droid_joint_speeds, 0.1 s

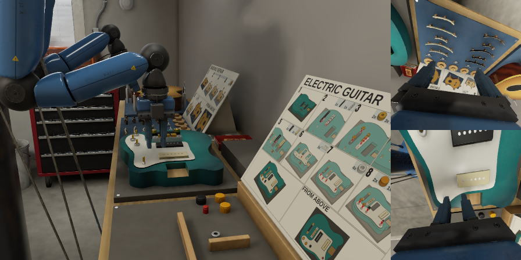R joints 3 -16 125 1 -109 92, 326 -228 982, 0 1 -100, 100 -9 0, 27. L joints 21 -21 140 8 -98 -18, 352 286 1056, 37 0 -93, 0 100 0, 94. Torso joints 830. Base. Camera 151 -1036 1260, 32 90 -28, 94 -33 1

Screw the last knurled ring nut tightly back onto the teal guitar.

[0.85, 0.28, -0.22, -0.01, -0.04, -1.79, 0.71, 0.00, 0.00, 0.00, 0.00, 0.00, 0.00, 0.00, 0.000, 0.000, 0.000, 0.00]
